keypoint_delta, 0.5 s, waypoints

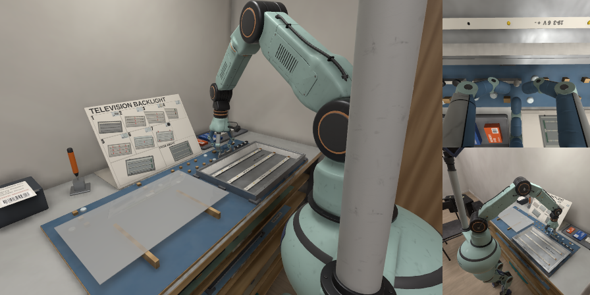R 0 391 948, 0 100 0, -94 0 -35, 22, tips 0 -19 133, 16 10 133, -17 9 133. Base. Camera 440, 1 37 93, 100 -1 0

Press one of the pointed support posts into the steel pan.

R500508500504500502496500498t500500501i500500500m500500500 B500500500
